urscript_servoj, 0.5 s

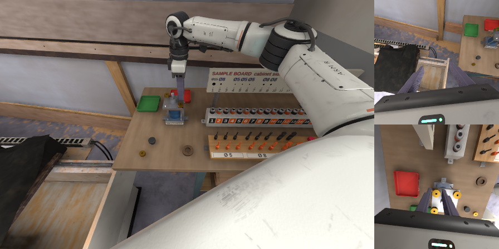R joints 97 30 -94 66 -84 92 155, 583 -225 133, 0 0 -100, -87 50 0, 34. L joints 104 71 -65 118 -86 98 38, 450 310 325, 49 -9 -87, -17 -99 1, 85. Torso joints 345. Base. Head -26 50. Camera 139 -34 490, 57 -29 -77, -45 -90 0
servoj([1.6899, 0.5296, -1.6477, 1.1454, -1.4734, 1.5993, 2.7083]) # right
rq_move(187) # right
servoj([1.8235, 1.2439, -1.1354, 2.0552, -1.4969, 1.7077, 0.6614]) # left
rq_move(87) # left
set_torso([0.345])
set_base([0.000, 0.000, 0.0000])
set_head([-0.4620, 0.8738])

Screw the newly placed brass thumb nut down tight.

servoj([1.6733, 0.5297, -1.6161, 1.1391, -1.4935, 1.6136, 1.7818]) # right
set_base([0.000, 0.000, -0.0001])
